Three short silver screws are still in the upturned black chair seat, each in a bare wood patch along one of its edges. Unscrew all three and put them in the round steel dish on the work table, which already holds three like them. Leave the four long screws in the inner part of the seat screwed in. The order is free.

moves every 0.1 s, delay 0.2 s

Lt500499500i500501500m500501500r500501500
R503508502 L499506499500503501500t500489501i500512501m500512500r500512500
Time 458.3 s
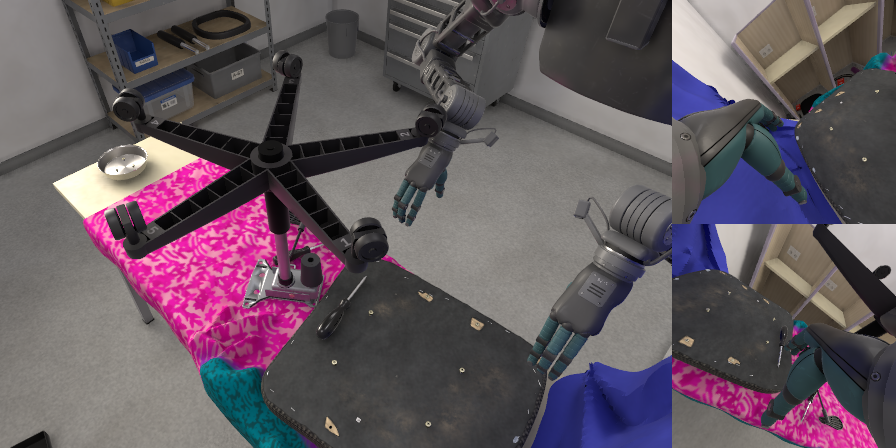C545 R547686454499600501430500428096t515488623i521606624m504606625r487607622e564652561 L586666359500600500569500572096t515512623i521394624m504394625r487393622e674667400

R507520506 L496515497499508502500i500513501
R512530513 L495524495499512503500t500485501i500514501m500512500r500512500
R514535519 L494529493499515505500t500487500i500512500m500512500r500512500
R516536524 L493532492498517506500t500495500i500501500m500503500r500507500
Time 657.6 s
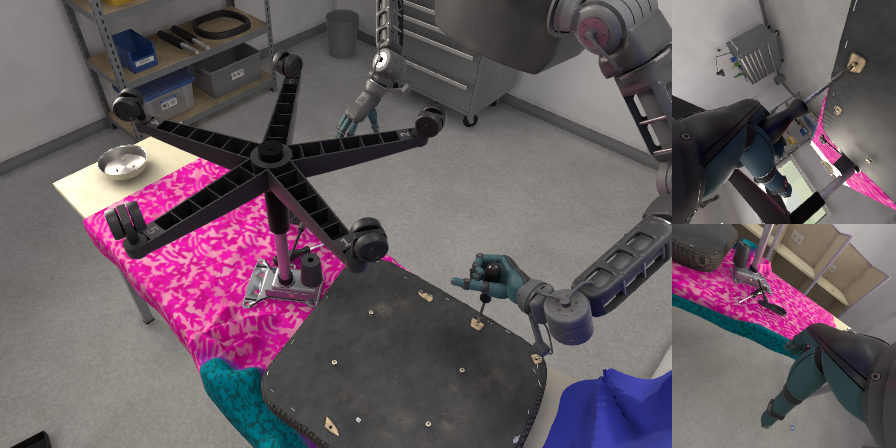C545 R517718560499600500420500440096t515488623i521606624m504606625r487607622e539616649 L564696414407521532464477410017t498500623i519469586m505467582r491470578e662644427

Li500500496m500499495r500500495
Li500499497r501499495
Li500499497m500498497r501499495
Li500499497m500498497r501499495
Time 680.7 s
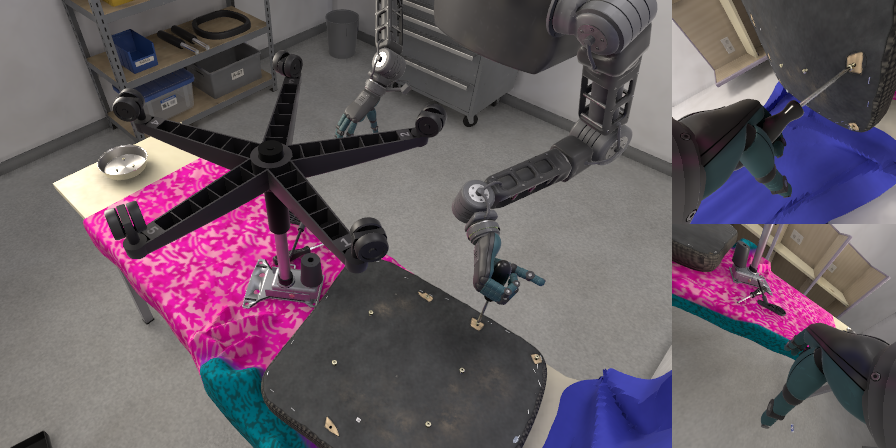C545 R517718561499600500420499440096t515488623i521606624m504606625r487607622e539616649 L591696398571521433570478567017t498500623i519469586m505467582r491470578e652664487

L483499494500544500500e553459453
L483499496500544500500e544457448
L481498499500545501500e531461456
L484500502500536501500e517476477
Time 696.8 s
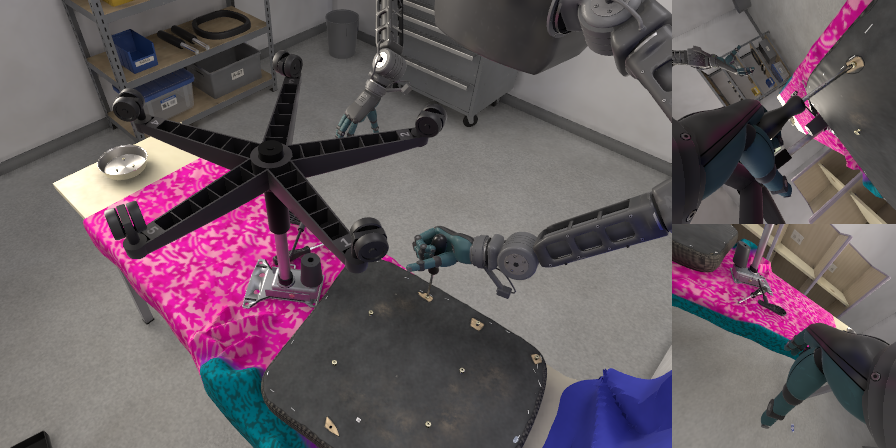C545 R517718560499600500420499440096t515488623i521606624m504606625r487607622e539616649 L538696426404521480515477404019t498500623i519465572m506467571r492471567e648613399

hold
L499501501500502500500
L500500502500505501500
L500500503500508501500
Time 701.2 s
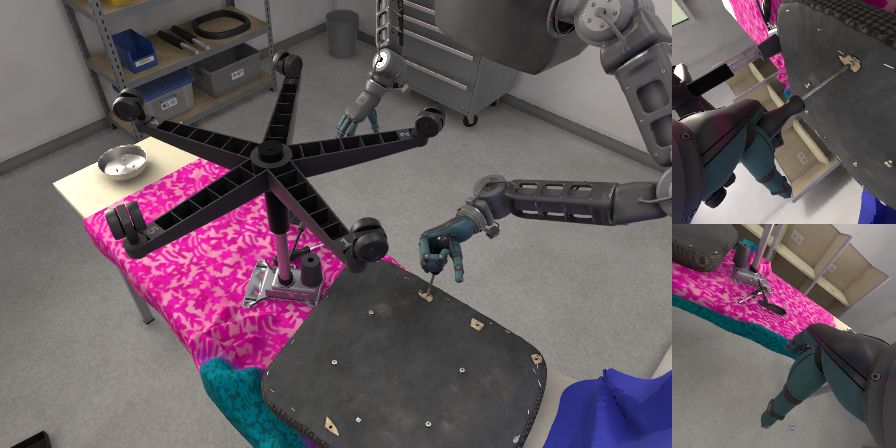C545 R517718560499600500420499440096t515488623i521606624m504606625r487607622e539616649 L551696412483521404595477478021t498501623i519465572m505466571r492470567e646633407

L510503503498480500500
L510504502499480500500
L510504502499480500500
L508503503499484499500
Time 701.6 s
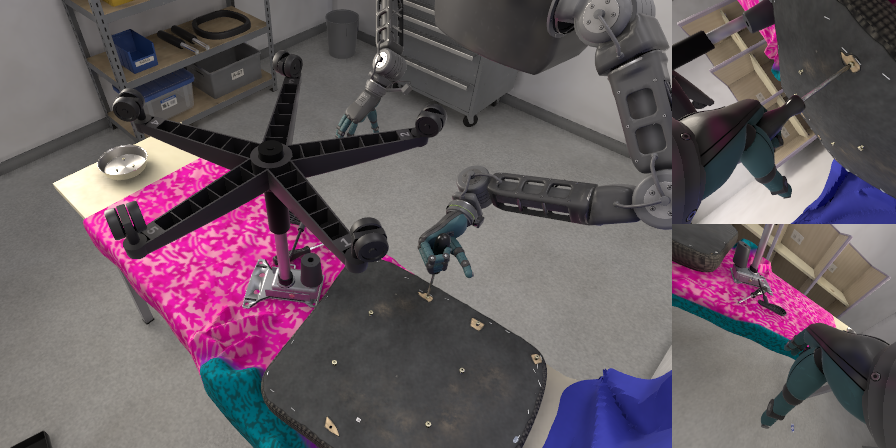C545 R517718560499600500420499440096t515488623i521606624m504606625r487607622e539616649 L555696412510521403597478505021t498501623i519465572m505466571r492470567e642641412

L505503504498491499500
hold
hold
hold
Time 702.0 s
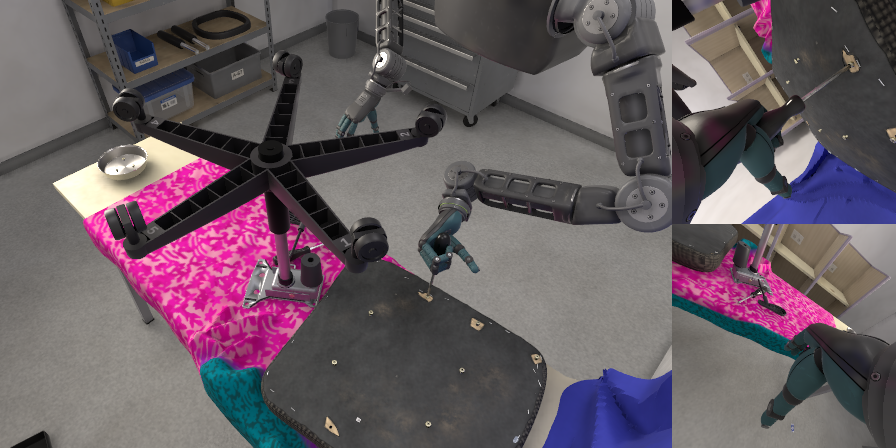C545 R517718560499600500420499440096t515488623i521606624m504606625r487607622e539616649 L558696413527522406595478522020t498501623i519465572m505466571r492470567e638647416

Li500501503m500499506r500499507
Li500501504m500499507
Li501500504m500498507r500499507
Li501500504m500499506r500499506
L500500499i500501503m500502503r500501503
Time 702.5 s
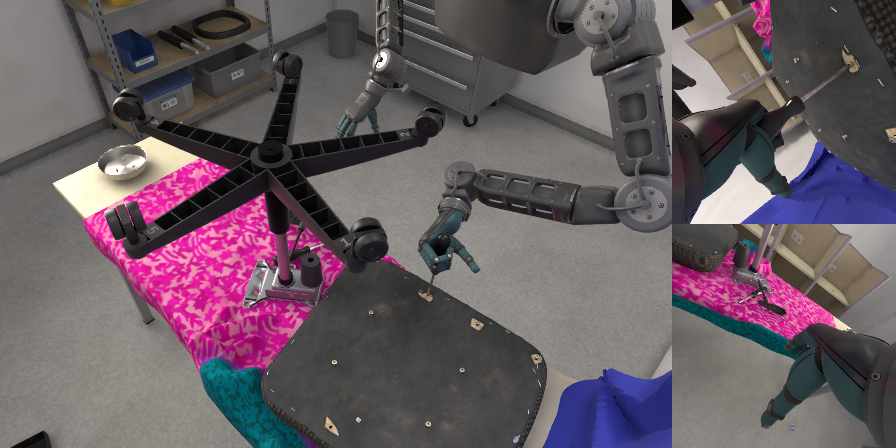C545 R517718560499600500420499440096t515488623i521606624m504606625r487607622e539616649 L559697413528521406595478523020t498501623i519465575m505465575r492470572e638648416

Li499502502m500503501r500502502
Li499502502m500503501r500502501
Li500502502r500500501
Li500501503m500500502
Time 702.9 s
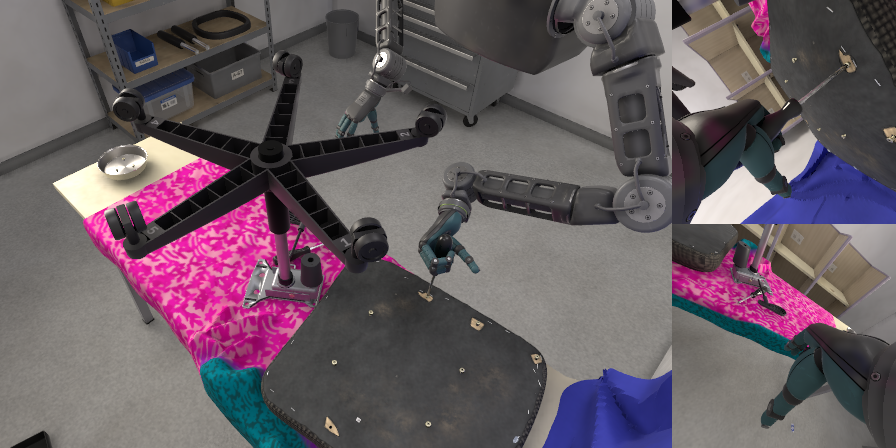C545 R517718560499600500420499440096t515488623i521606624m504606625r487607622e539616649 L559697413528520406595477523019t498501623i520466579m505466580r492470577e638648417

Li500501503
Li500501503
Li500501503r499500500
L498500500501503500500
L491500498501518500500
L485499496500534500500
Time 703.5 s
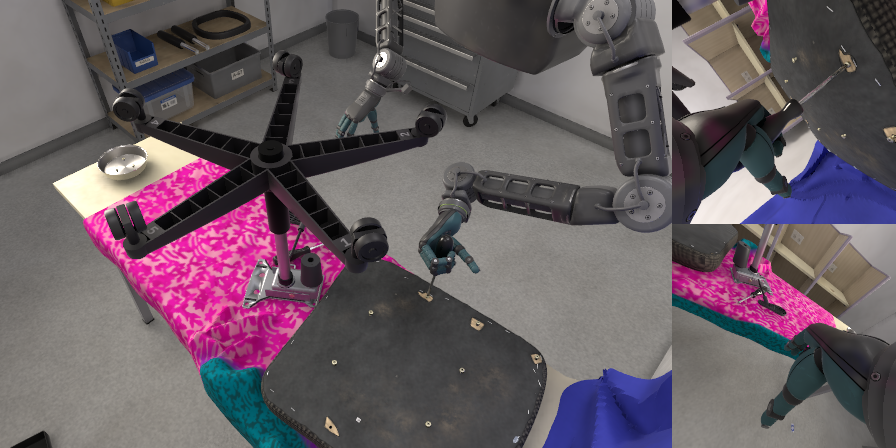C545 R517718560499600500420500440096t515488623i521606624m504606625r487607622e539616649 L559697413528520406595477523017t498501623i519469584m505467582r491470578e638648417

L483499497500542500500
L482499501501544500500
L481499505501545500500e520454480
L483500508501544500500e515460485
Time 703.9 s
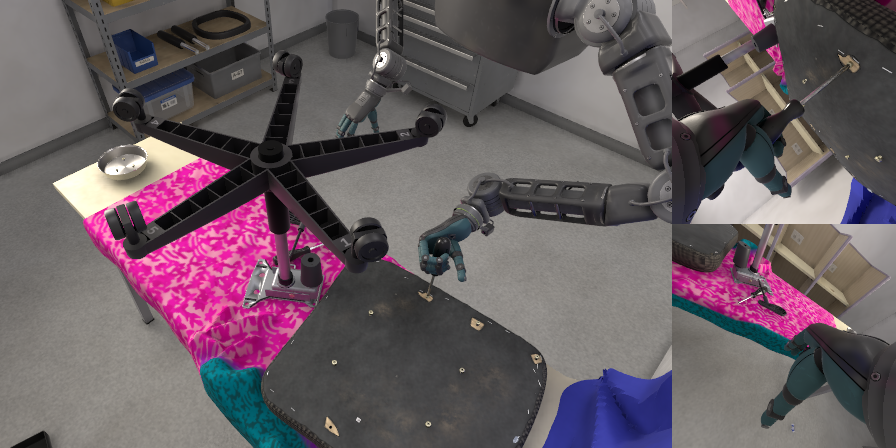C545 R517718560499600500420500440096t515488623i521606624m504606625r487607622e539616649 L550697412481520404595478476017t498500623i519469585m505467582r491470578e645637409

L487500508500539500500e511470490
L491500509500533499500e506479493
L492500509500529499500e498482492
L493500508500527500500e491483490
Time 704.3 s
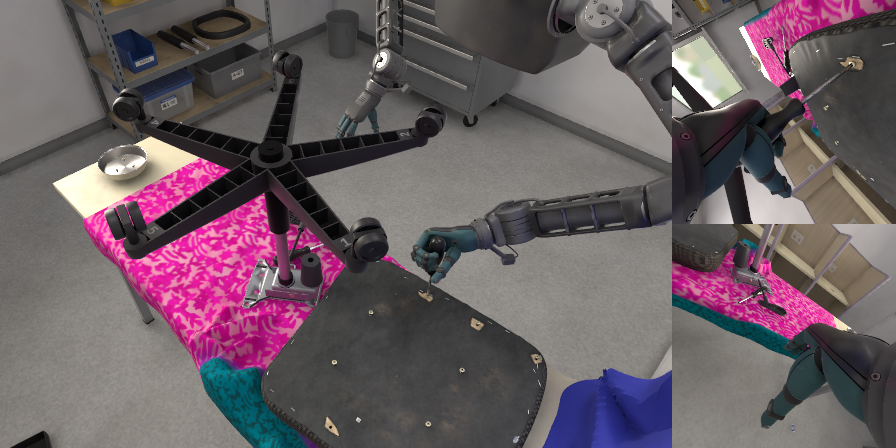C545 R517718560499600500420500440096t515488623i521606624m504606625r487607622e539616648 L542696416434520428569478431017t498500623i519469585m505467582r491470578e652621403

L494500508500526500500e485485489
L495500509500526500500e480485488
L495499511500527500500e476486488
L495499513500529500500e471487488
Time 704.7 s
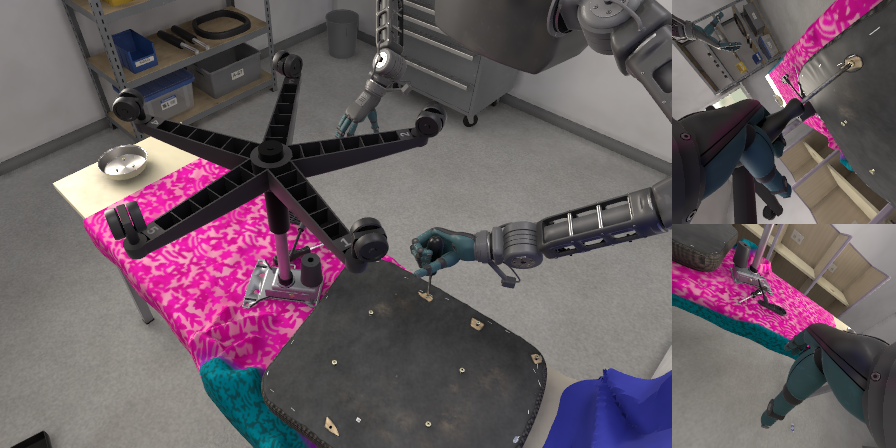C545 R517718560499600500420499440096t515488623i521606624m504606625r487607622e539616648 L538697422409520464532478408017t498500623i519469585m505467582r491470578e649614399

L497500514500531499500
L499500511500524499500
L500500505501511499500
hold
